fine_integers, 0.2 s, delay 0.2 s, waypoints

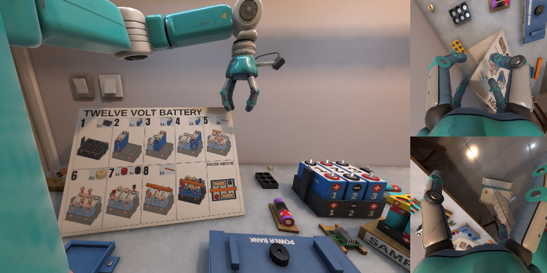R 350 -374 283, -1 0 -100, -82 58 0, 126, tips 0 -75 122, 96 0 108, 0 74 123, -98 0 106. L 494 286 268, 0 0 -100, -36 -93 0, 61, tips 0 37 123, 36 0 123, 0 -37 123, -36 0 123. Base. Head 46 14. Camera 143 67 282, 67 70 -25, 72 -70 0
35004,-37402,28327,14455,-27833,-35,12610,0,-7525,12185,9571,0,10817,0,7441,12277,-9819,0,10624,49409,28640,26752,-30872,5716,15,6052,0,3683,12326,3618,0,12306,0,-3709,12304,-3643,0,12307,0,0,0,8004,2489

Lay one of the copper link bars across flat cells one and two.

35008,-37367,28396,14495,-27920,17,12610,0,-7526,12182,9790,0,10602,0,7557,12223,-9846,0,10598,49350,28661,26779,-30899,5488,-20,5976,0,3694,12320,3731,0,12311,0,-3659,12325,-3727,0,12302,-18,-129,222,7997,2489
